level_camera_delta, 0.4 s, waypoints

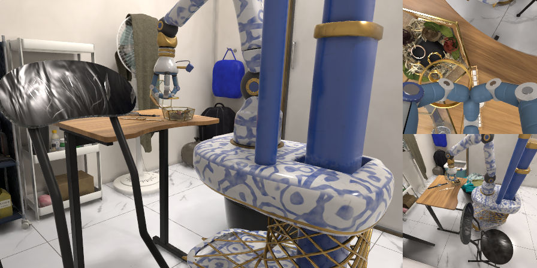R -130 105 1087, -3 100 -6, -73 -7 -68, 1, tips 0 -9 132, 8 5 132, -5 5 131. Base. Camera 875, 0 21 98, 100 -2 0

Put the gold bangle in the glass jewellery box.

R525500519500429507499t500510493i490491491m503490495 B500500500
